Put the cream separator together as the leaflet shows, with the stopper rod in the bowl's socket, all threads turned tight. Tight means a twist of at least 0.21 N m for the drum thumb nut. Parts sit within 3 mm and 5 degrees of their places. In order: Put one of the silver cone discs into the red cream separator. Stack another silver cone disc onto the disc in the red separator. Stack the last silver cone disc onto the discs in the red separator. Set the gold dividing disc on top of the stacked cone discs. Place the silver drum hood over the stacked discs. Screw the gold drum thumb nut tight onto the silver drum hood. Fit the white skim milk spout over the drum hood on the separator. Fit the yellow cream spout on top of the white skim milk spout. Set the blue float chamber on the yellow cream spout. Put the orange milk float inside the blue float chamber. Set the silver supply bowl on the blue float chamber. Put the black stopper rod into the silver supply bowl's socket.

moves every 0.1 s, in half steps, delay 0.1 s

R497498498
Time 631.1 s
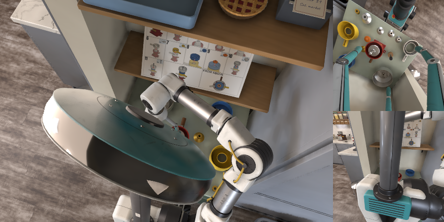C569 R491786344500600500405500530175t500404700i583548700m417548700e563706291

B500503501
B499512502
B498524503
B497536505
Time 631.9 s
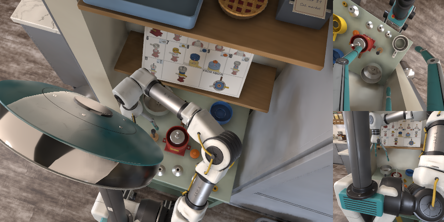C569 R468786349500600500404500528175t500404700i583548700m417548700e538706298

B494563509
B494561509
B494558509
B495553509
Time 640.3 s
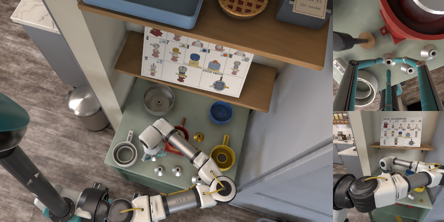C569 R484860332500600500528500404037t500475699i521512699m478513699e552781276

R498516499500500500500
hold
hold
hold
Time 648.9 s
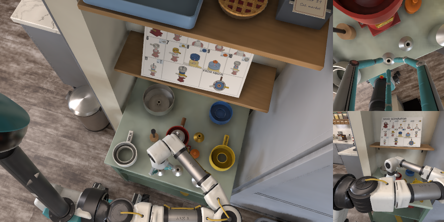C569 R493854314500600499529499404037t500475700i522512699m478513700e555780251

R497508498
hold
hold
hold
hold
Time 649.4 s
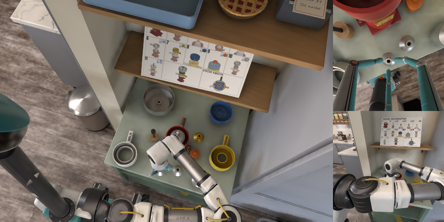C569 R493856313500600499529499404037t500475700i522512699m478513700e555780251

R497512498
R496526495503498499500
R496534495
R496532495
R497524498
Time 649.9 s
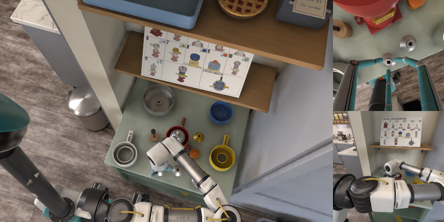C569 R492860313500600500529500404037t500475700i522512699m478513700e555781250

R497516498
hold
hold
R497498501
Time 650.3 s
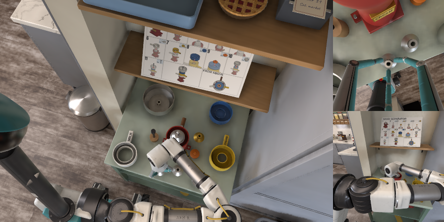C569 R492863313500600500530500404037t500475700i522512699m478513700e555782250

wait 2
Rt500505500i496498500m505497500
hold
Rt500505500i496498500m505497500
Rt500505500i496497500m505497500
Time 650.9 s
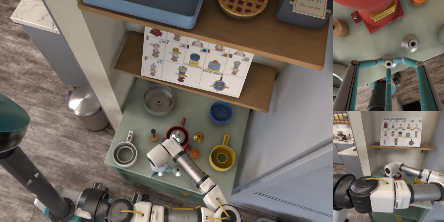C569 R492864313500600501530501404029t500479700i519511699m482511700e555782250

Rt500505500i496497500m505497500
Rt500505500i496497500m505497500
Rt500504499i495498499m505496498
Rt500510496i487493495m513492494
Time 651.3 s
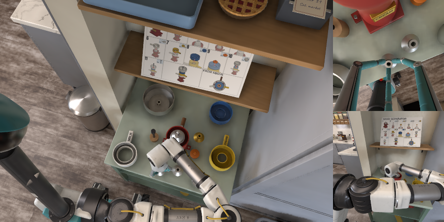C569 R492863313500600501530501404022t500483700i516509700m486509701e555782250

Rt500516493i480489491m521488490
Rt500516494i479488491m522487491
R498490499
R497474501500500500500m521488491
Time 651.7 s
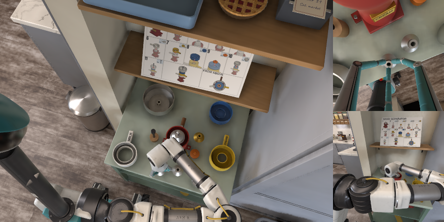C569 R492863313500600500530500404019t500485699i515508699m486508699e555782250

R501448506
R506418513m522487491
R515396524
R520384535e502472516
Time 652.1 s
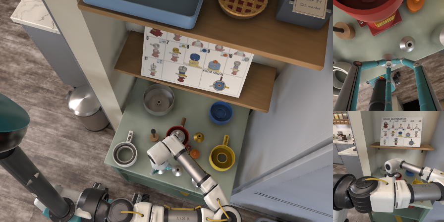C569 R493854314500600501530501404018t500485699i514508699m487508699e555781250

R524380543
R528378548
R530376552
R531380554t500514495i479490491m521488491
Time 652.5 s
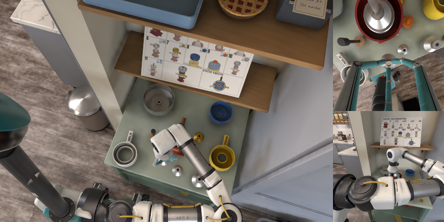C569 R498834322500600501530501404018t500485699i514508699m487508699e555776254

R535384559
R537388563498502499500
R540396566
R542410569
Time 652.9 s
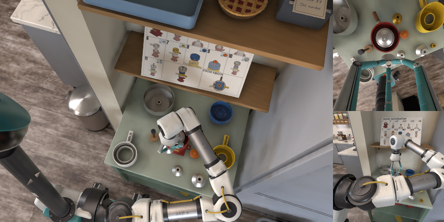C569 R504815332500600500529500404018t500486698i514509699m486508699e554771263

R542434569
R539464564
R530490552
R520508535e499500509
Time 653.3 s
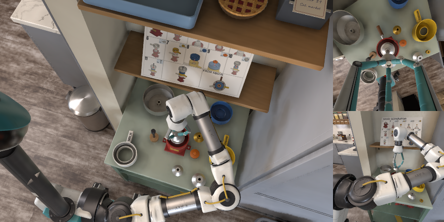C569 R512805344499600499529499404018t500486698i514509699m486508699e552767272

R511514519e500500500
R504512508
R501508503
hold
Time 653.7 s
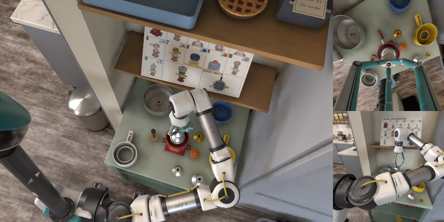C569 R514807347500600499529499404018t500486698i514509699m486508699e552766274

Rt500513496m522489491
hold
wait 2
R497506501494500501500
R498514503487500501500
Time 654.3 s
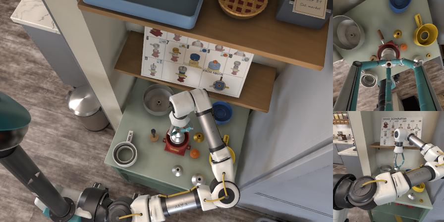C569 R514808348500600500529500404018t500486698i514509699m486508699e552767274

R498520503487500501500
R498522503490500501500
R498518499
R498518499
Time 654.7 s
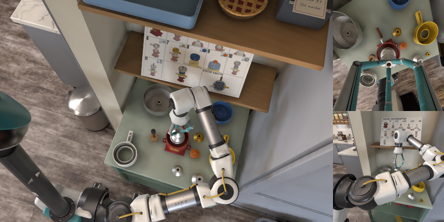C569 R514811348499600494529494404018t500486698i514509699m486508699e551767277

R498526499
R497536498m523489490
R497548498
R497554498
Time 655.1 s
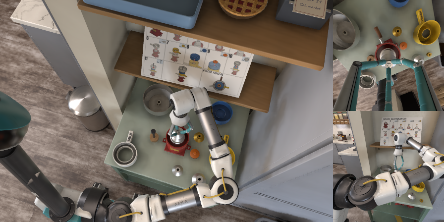C569 R514815348499600492529493405018t500486698i514509699m486508699e552769277

R497548498
R498536499
R498520499
R497512498
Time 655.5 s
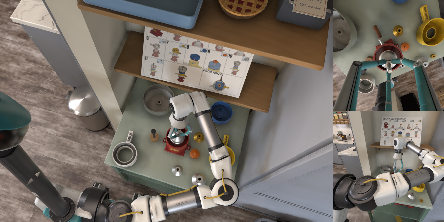C569 R514824348499600492529493405018t500486698i514508699m487508699e552772275

R497504498
hold
hold
Rt500506498i489495496m512494496
R498498499t500499500i500500501m500500501
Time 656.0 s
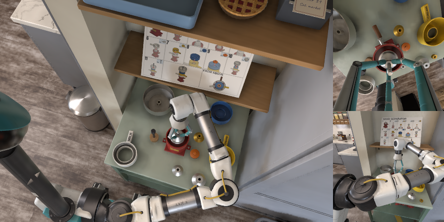C569 R514826348499600492529493404018t500486698i514509699m487509699e552772275

Ri501500500m499500500
Rt500499500i501501500m499501500
Rt500498500i501501499m499501499
R497494498t500497500i502501500m498501500
R497480498t500492500i506503500m493503499
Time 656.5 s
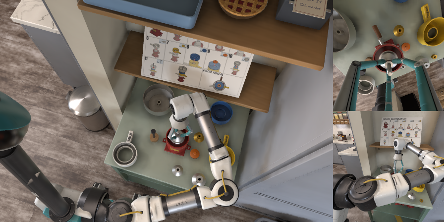C569 R514826348499600492529493405024t500483699i516510699m484510700e552772275

R497460498t500493501m494503500
R496436499m496502500
R497420498e496472507
R494420491501498498500
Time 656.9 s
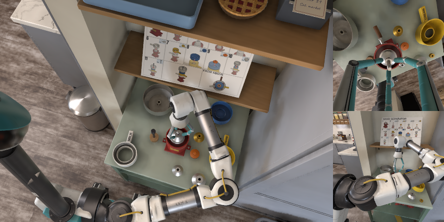C569 R514819348499600492529493404038t500475699i522513699m478513699e552771276

R492432480503496499500
R487460462504494501500
R487486443504492501500
R487522426506490499500
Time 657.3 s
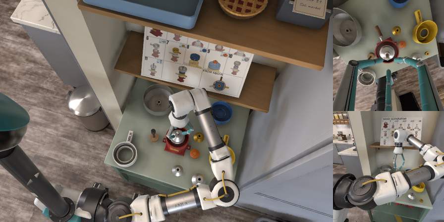C569 R513809344499600494531495405038t500475699i522513699m478513699e552767275

R491550417506488499500
R498578414506486499500
R504592416504486501500
R506604420503488502500
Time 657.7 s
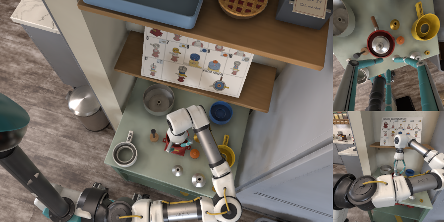C569 R512819331500600498538498407038t500475700i522513699m478513699e554772261

R507608425502490501500
R509612433502492501500
R510612442503492499500
R507606454
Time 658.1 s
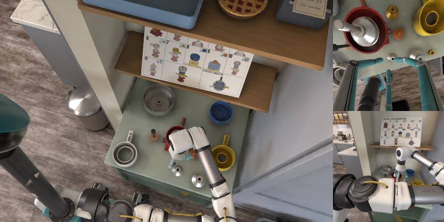C569 R514838319500600499543499410038t500475700i522513699m478513699e554778243

R506592466500494500500
R503570478500496500500e493510467
R502548487e496508478
R500528493e497506486
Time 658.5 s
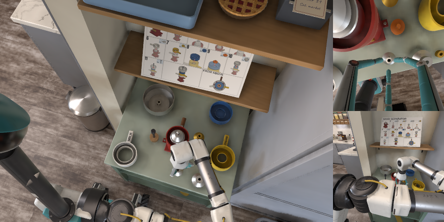C569 R516853313500600500546500411038t500475700i522513699m478513699e552780233

R498516496e500502493
Re501502496
hold
hold
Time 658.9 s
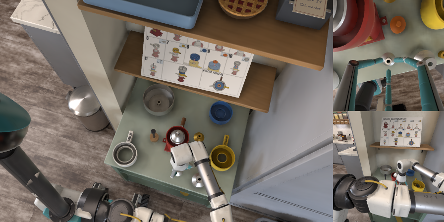C569 R516856313500600500546500411038t500475700i522513699m478513699e552781232

hold
hold
R497512498
R495526497
R495534497
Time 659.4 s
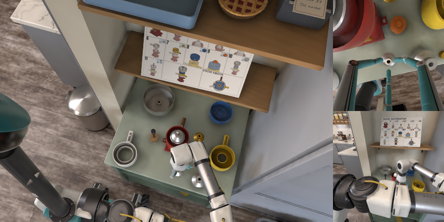C569 R516858313500600500546500411038t500475700i522513699m478513699e552781232

R495532497
R497522498
R497514498
hold
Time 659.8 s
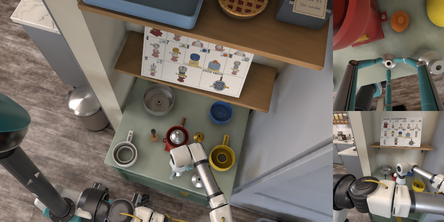C569 R515863312500600500546500411038t500475700i522513699m478513699e552781232

hold
hold
R498498499
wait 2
Rt500505500i496498500m504497500
hold
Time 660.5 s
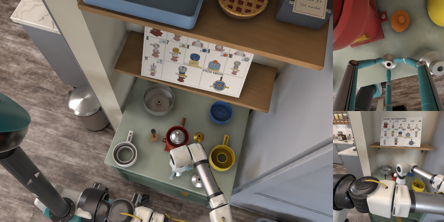C569 R515864312500600500546500411038t500475699i522513699m478513699e552781232

Rt500505500i496498500m504497500
Rt500505500i497498500m504498500
Rt500505500i497498500m504498500
Rt500505500i497498500m504498500
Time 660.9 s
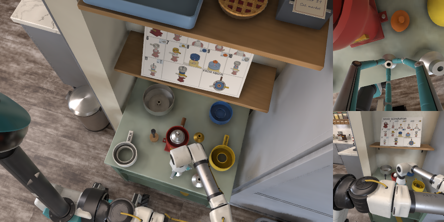C569 R515864312500600500546500411024t500483700i517510699m484509699e552781232

Rt500501500i496498500m501500500
Rt500504498i495497498m505497498
Rt500510496i488493495m513492495
Rt500512496i486492495m515491494
R498490499
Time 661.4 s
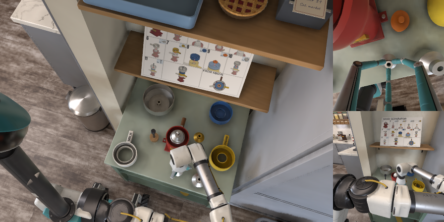C569 R515864312500600500546500411020t500485699i515509699m485509699e552781232

R497474501
R497448505t500510497i487492495
R497418512m515491494
R497396519
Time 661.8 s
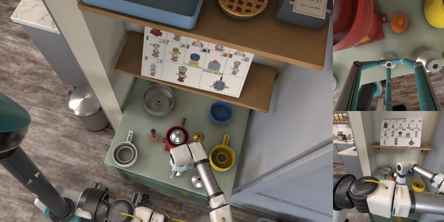C569 R515858313500600500546500411019t500486699i515509699m486508699e552781232

R495382528
R495376535t500511497i486492495m516491494
R495376543500500500500t500512496i485492494m517490493
R497376548i483491494m518489493
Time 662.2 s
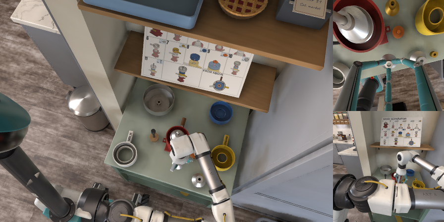C569 R515839318500600500546500411019t500486699i515509699m486509699e553779237

R496378553t500514495i481490492m520488491e510474579
R495382557i481489492m521487491e506466584
R494384563t500514495e500460589
R495396569e497458587
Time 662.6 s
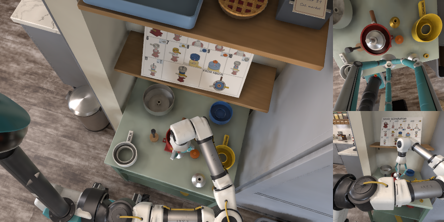C569 R515819327500600501546501411018t500486698i514509699m486508699e554775251

R495412576
R495438576
R494468570
R495492557
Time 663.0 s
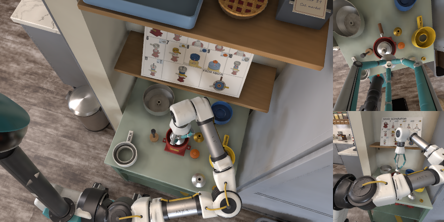C569 R514805340500600500546500411018t500486698i514509699m486508699e553768267

R496510538
R497514522
R498514511
R498508503i480490492
